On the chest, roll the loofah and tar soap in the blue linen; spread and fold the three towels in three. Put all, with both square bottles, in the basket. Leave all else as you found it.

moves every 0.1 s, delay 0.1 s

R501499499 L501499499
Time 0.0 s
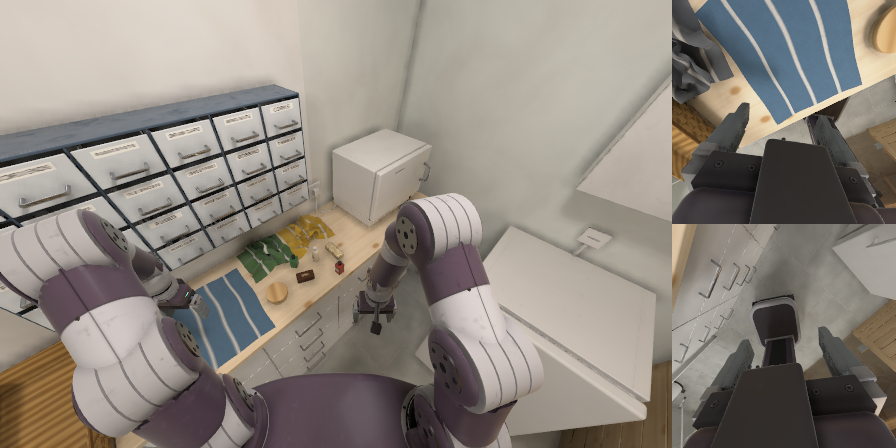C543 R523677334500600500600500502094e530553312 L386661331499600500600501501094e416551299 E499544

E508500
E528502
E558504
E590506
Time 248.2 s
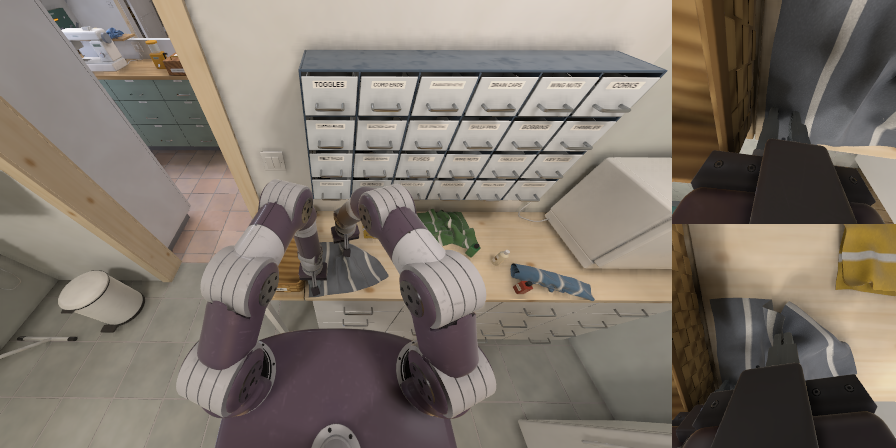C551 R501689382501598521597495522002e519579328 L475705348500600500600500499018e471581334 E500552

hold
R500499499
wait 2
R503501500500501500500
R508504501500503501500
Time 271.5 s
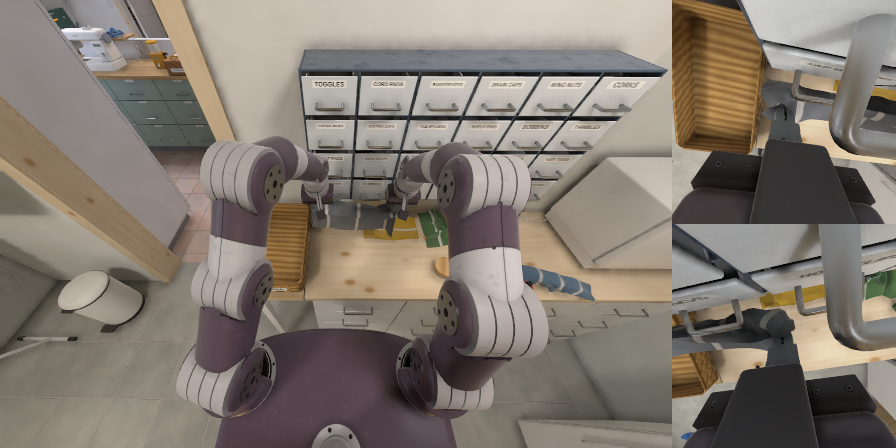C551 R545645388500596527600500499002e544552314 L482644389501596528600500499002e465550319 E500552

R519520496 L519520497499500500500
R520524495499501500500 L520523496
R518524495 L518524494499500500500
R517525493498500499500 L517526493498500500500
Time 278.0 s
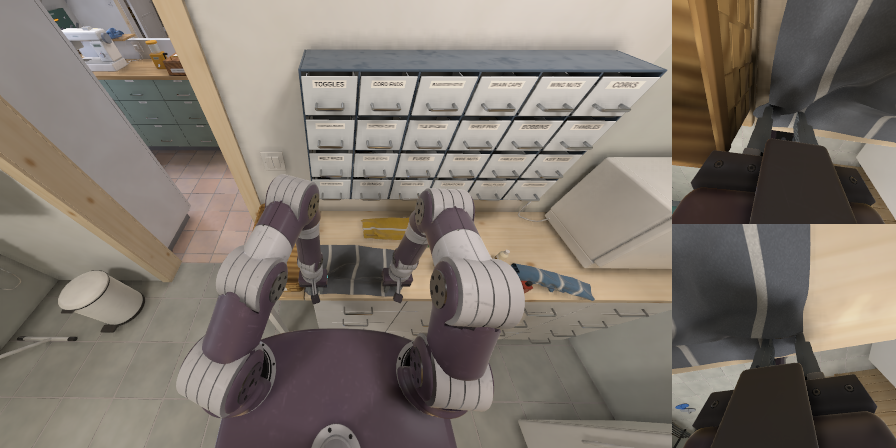C551 R547706342500600500600500499032e546580328 L476705342500600500600500498032e474579336 E500552

R505479508500496500496
R505479513502496500500
R505482517503496500500
R506484523504496499500
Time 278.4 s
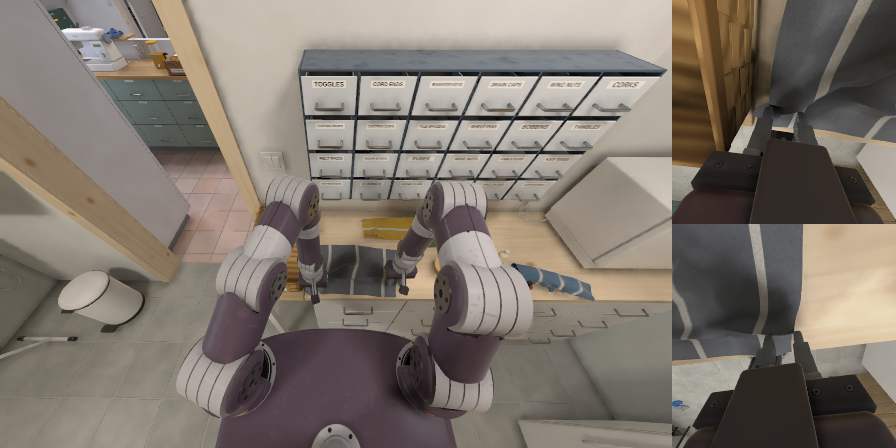C551 R549697348500600503600500506028e548572325 L476705342500600500600500498032e474579336 E500552

R506487526504497499496
R504491523504498500500
R502496515503499500500
R501498507
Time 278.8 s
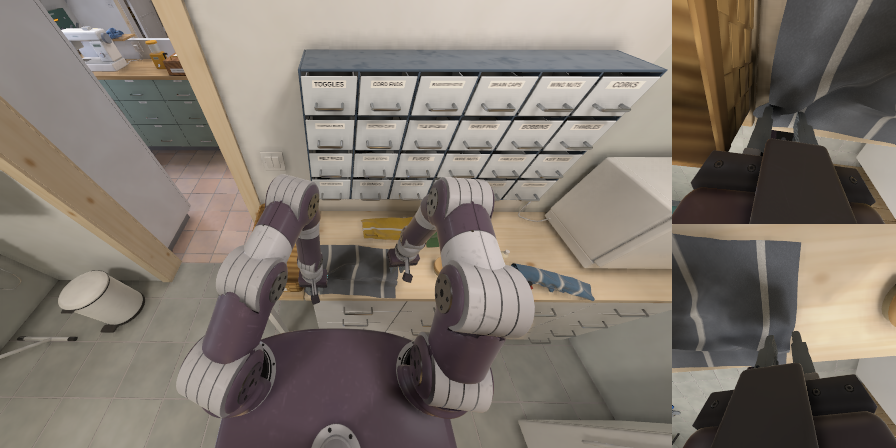C551 R551693358500600508600499509024e549571326 L476705342500600500600500498032e474579336 E500552

hold
hold
R499499499
R499499500 L499501499
R497498505501500500500 L500496499
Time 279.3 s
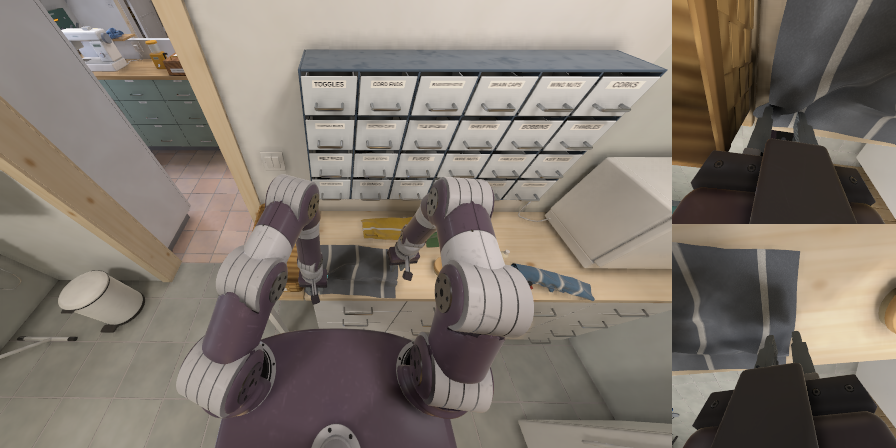C551 R551693358500600508600499509024e549571326 L476705342500600500600500498032e474579336 E500552

R494498510502500500500 L502490499
R490498516503501500500 L509482500
R487498521504501500500 L517477501501500500496
R487498522504502500500 L526479501502500500500
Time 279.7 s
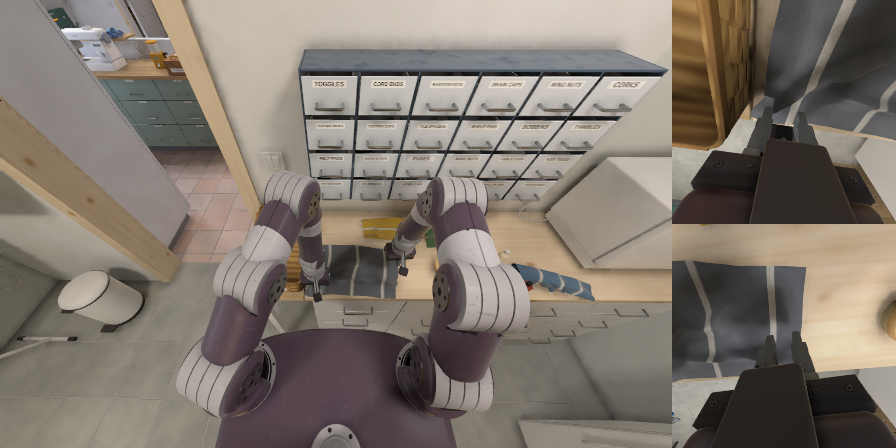C551 R548692365500599512600499508024e546572327 L480698342500600501600500498029e476573332 E500552

R487498521504502500500 L532484500503500500500
R488499520504502501500 L534490500503500501500
R489499519504502501500 L534495500503500501500
R490500517503502500500 L533497499
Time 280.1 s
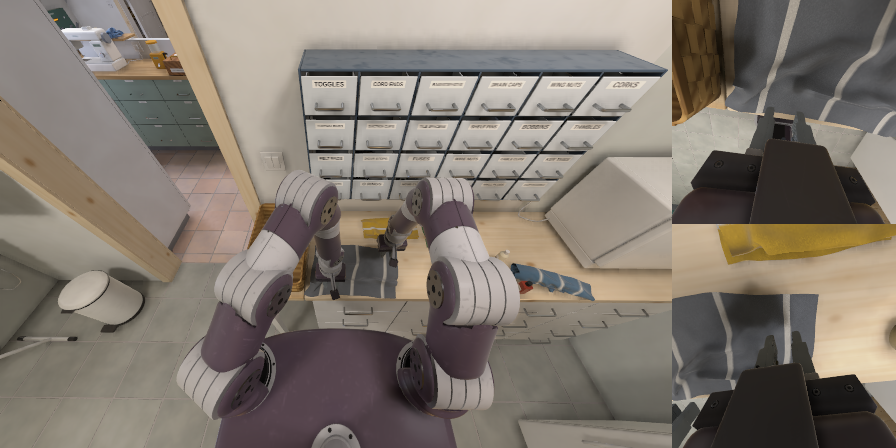C551 R542692374500599517600499505024e543575330 L494693343499600505600501498028e485569324 E500552

R490501516503502500500 L532498498502499499494
R493501512 L525499499
R496500508502501500500 L516499499501500499500
R497499503 L507500498
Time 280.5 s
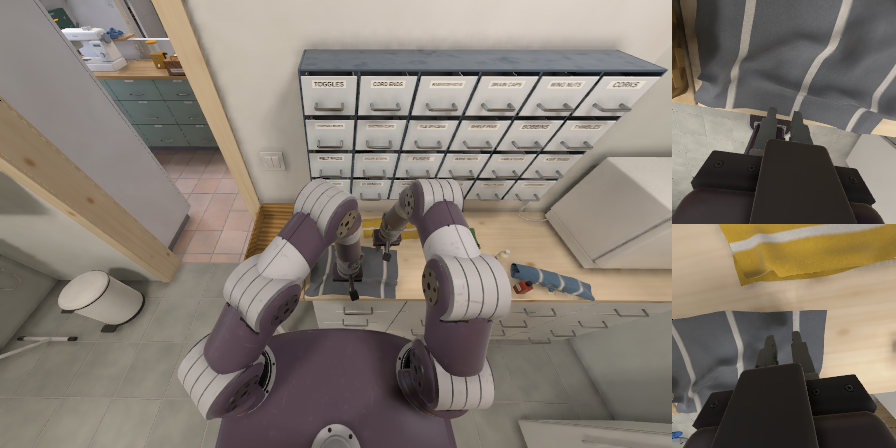C551 R539693380501598520600499502024e541577331 L505693343500600507600501499022e490570321 E500552

hold
hold
hold
hold
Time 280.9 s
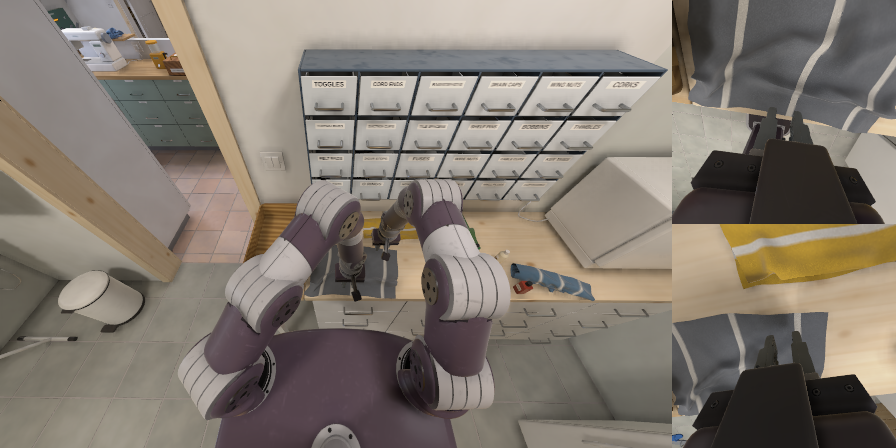C551 R539693381501598520600499502024e540577331 L506693342500600507600500499022e492571320 E500552

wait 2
R500499499 L500499499 B500500501
R502499499 L500499500500501500500 B499499503
R503499498500501500500 L501499500 B499499505
R503499498500502500500 L502499500500501500500 B499498506
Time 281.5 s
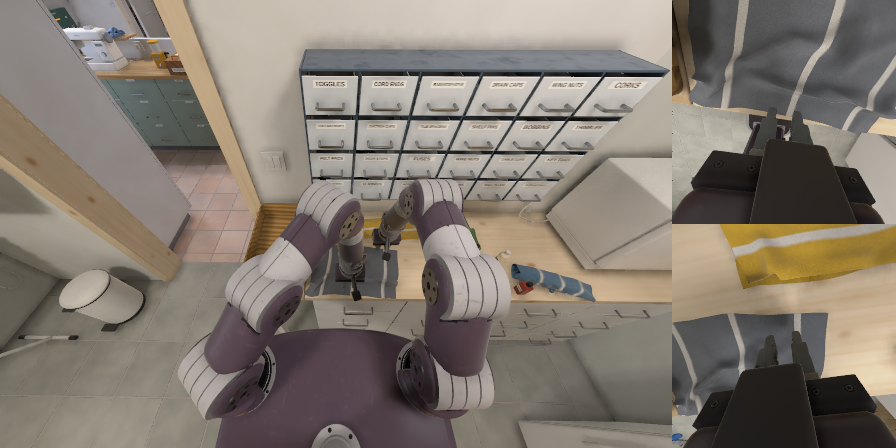C551 R540693380501598520600499501024e541577331 L507693343500600507600500498022e492571320 E500552

R504499498500502500500 L502500500500502500500 B498498508
R505500498500502500500 L503500501500502500500 B498498509
R506499498500502500500 L503499500501502500500 B498498510
R507499498500502500500 L503499500501502500500 B497497512
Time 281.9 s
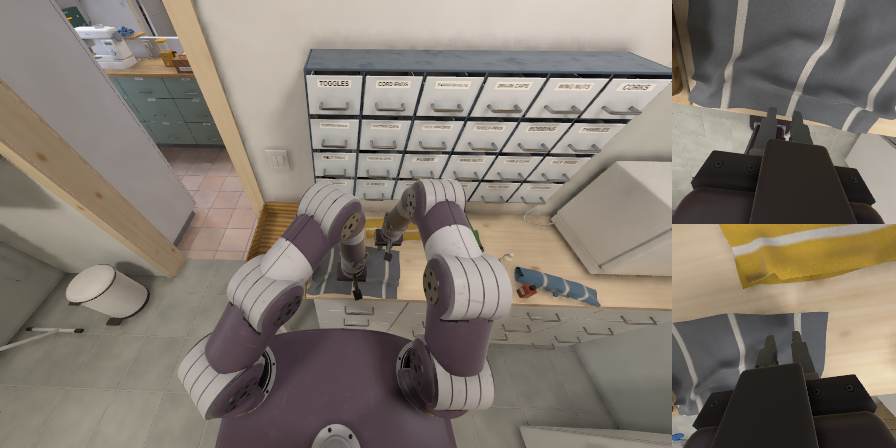C551 R542693380501598520600499498024e542577331 L508693343500600507600500495022e492571320 E500552

R507499498501502500500 L504499501500503500500 B496496513
R508499497501503500500 L505499501500503500500 B496496515
R510499497500503500500 L506500501500503500500 B497496516
R510499498500503500500 L506500501500503499500 B497496517
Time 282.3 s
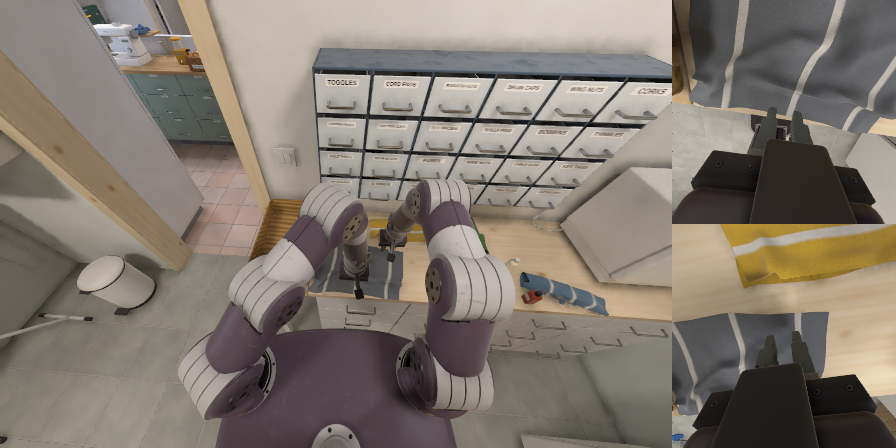C551 R546693379501598521600500495024e544577331 L510693344500600507600500491022e493571320 E500552

R510499498500504499500 L506499502500503499500 B496496518
R511499496500504499500 L506499502500504500500 B495495519
R511498495500504500500 L506499501500504500500 B495495520
R512498496500504500500 L507499500500504500500 B495495521
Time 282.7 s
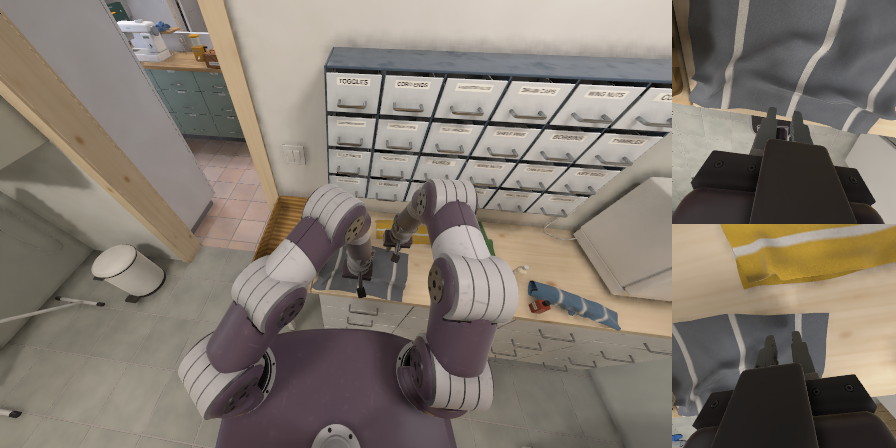C551 R551693378503598521599499488024e547576330 L514693345501600507599500485022e494573320 E500552

R512499496500504500500 L507499501500504500500 B495495521
R512499496500505500500 L508500502500504500500 B495494522
R513499495500505499500 L508500502500505500500 B495494523
R513499494500504499500 L509499501501505499500 B495494523
